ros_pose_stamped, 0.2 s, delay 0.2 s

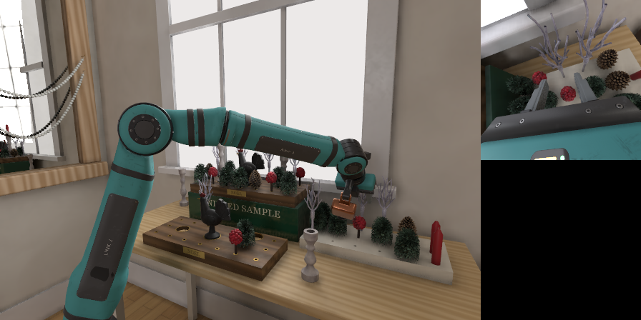R 769 -487 176, 69 0 -72, 0 -100 0, 51. Camera -162 -694 445, 78 60 -15, 61 -79 -2
pose: {position: {x: 0.7687, y: -0.4866, z: 0.1756}, orientation: {x: -0.927, y: 0.001, z: -0.374, w: 0.000}}
gripper: {position: 0.0507}

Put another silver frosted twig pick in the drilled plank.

pose: {position: {x: 0.7686, y: -0.4856, z: 0.1708}, orientation: {x: -0.927, y: 0.001, z: -0.374, w: 0.000}}
